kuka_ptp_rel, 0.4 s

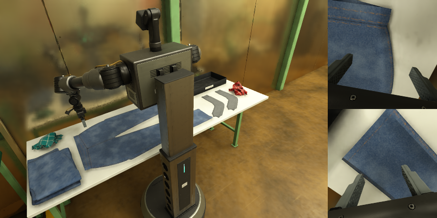R joints 70 44 -98 69 -64 -6 57, 536 -425 100, -1 0 -100, -85 53 1, 72. L joints 76 38 -113 61 -58 5 25, 570 426 102, 0 0 -100, 100 -2 0, 110. Torso joints 911. Base. Camera -849 508 964, 73 -43 -54, -54 -84 -7

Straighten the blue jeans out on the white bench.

R: PTP_REL {A1 2.17, A2 -2.67, A3 -5.70, A4 -7.27, A5 3.25, A6 5.68, A7 -17.44}
R: GRIP(64.0)
L: PTP_REL {A1 -0.02, A2 -0.01, A3 0.00, A4 -0.05, A5 0.02, A6 0.02, A7 -0.03}
